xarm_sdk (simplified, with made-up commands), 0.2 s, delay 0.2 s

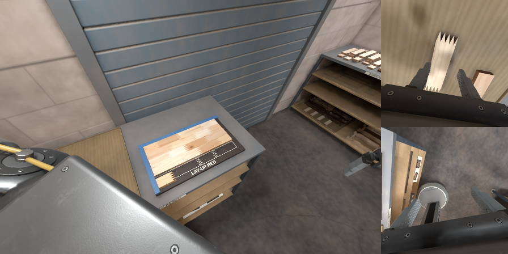R 505 -330 339, 0 0 -100, 0 -100 0, 110. L 53 580 79, 0 0 -100, 88 -48 1, 58. Base. Head 29 49. Camera 118 38 749, 58 32 -75, 48 -88 0
right.set_servo_cartesian([505.4, -330.0, 338.9, -180.0, 0.0, 0.0])
right.set_gripper_position(850)
left.set_servo_cartesian([52.5, 579.7, 78.6, 179.7, 0.0, 61.1])
left.set_gripper_position(447)
base.move(0.0, 0.0, 0.0)
head.move(28.8, 48.5)

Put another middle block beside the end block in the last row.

right.set_servo_cartesian([505.9, -330.2, 338.7, -180.0, 0.0, 0.0])
left.set_servo_cartesian([44.9, 587.7, 78.8, 179.8, 0.1, 59.1])
